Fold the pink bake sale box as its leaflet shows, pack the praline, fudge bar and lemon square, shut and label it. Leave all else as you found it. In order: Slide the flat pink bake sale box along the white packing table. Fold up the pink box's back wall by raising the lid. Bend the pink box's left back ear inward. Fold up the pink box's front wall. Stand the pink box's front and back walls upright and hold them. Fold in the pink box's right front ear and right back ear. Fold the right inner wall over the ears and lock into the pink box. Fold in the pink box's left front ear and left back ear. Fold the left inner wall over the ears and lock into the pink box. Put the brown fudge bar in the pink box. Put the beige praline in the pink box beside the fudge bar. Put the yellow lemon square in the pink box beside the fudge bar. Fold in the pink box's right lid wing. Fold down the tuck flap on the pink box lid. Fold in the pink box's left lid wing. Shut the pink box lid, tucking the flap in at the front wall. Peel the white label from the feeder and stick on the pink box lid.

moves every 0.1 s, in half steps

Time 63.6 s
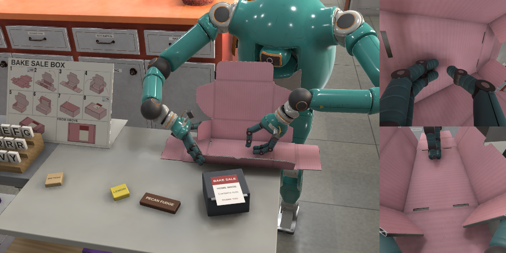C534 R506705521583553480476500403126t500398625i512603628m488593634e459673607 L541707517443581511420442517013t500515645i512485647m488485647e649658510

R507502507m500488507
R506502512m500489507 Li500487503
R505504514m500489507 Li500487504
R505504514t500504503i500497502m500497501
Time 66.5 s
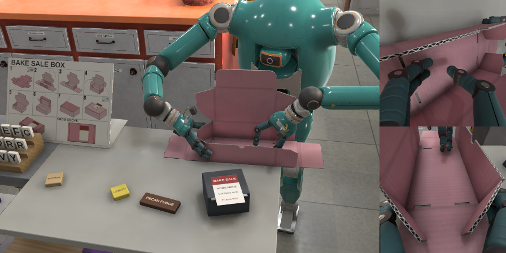C534 R507705524582552477477494403126t500422642i512578642m488577645e457673613 L547703512442580512427442535025t500515645i512475650m488470651e655654510

Rm500473507 L567492489468544521500i500510497m500512497
Ri500486505 L570498491465546524500m500515496
L570500491464548523500
L566502491463548520500m500506498
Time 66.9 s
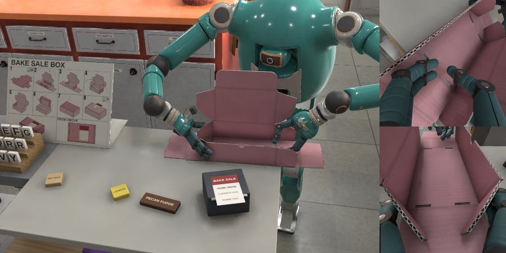C534 R507705524582552478477494403126t500423643i512578643m488577645e457673612 L563701510433573513458448574014t500516645i512485647m488484647e673650517

L559504490461548516500
L550506489458548514500
L544508490455548512500m500501500
L541510490456546510500e526486519
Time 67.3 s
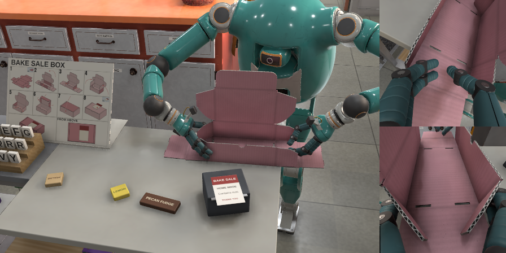C534 R507705524582552478478494403126t500423643i512578643m488577645e457673612 L573702508431570514488469594013t500516645i512485647m488485647e683647523

L539508491457544508500
L534508490461540509500
L526508494471532506500
L518506496480520503500
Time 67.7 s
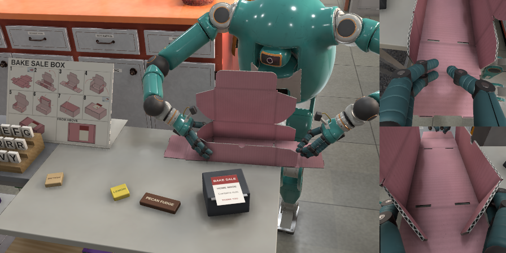C534 R507705524582552478478494403126t500423643i512578643m488577645e457673612 L580703507431570515517496598013t500516645i512485647m488485647e688645527

Rt500522507i500488505 L507502497
L500502500497504500500
hold
hold
Lt500501501i500499500m500499500
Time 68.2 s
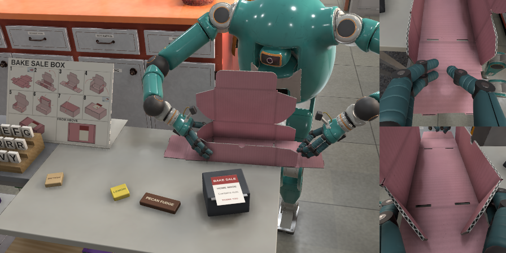C534 R507705524582552478478494403126t500423643i512578643m488577645e457673612 L581704507431571515522501598013t500516645i512485647m488485647e688645527

Lt500516504i500485503m500484503
Lt500545503i500458502m500456503
Lt500567492i500430491m500437495
Lt500567478i500432481m500436484
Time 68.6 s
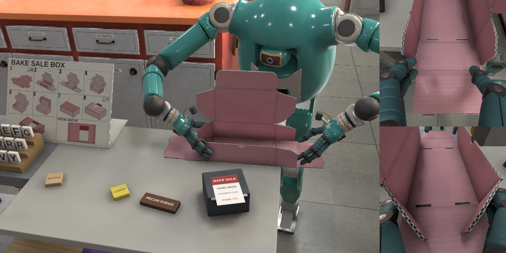C534 R507705524582552478478494403126t500423643i512578643m488577645e457673612 L581704507431571515522500598116t500569646i512434648m488436649e688645527

Lt500544478i500458484m500457483
Lt500523484i500475484m500472483
hold
Lt500506495
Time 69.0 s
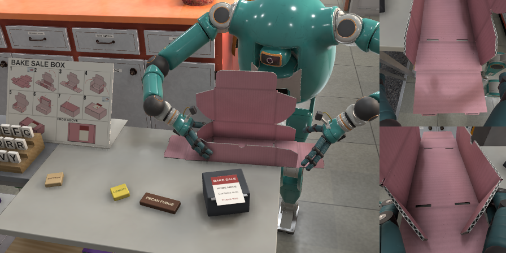C534 R507705524582552478478494403126t500423643i512578643m488577645e457673612 L581704507431571515522500598126t500600629i512400630m488400630e688645527

Rt500523506i500489504m500472507 Lt500504495
Lt500501498
hold
R502514504502500501500 L495502496
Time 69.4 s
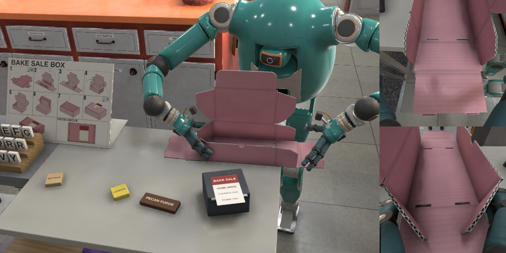C534 R507705524582552478478494403126t500423643i512579643m488577645e457673612 L581704507431571515522500598126t500602626i512400630m488398629e688645527

R501514506502504501500 L487502493500502500500
R500514507503508500500 L480504490500506500500
R498514506503510500500 L475506487500508500500
R495516506503512500500 L471508486500510500500
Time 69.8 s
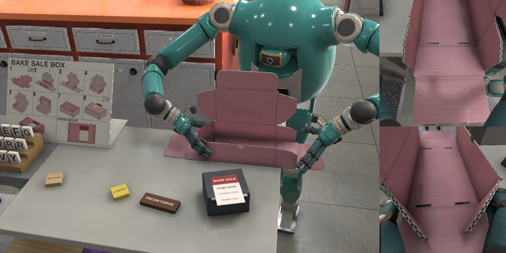C534 R507705525581552474473494404126t500423643i512578643m488577645e457673615 L577705505432571518526500597126t500602626i512400630m488398629e684649524

R495516506502514501500 L469508485500510500500
R494516508503514502500 L471506486500510500500
R495514506503512500500 L474506489501508498500
R496514505503510500500 L480506490
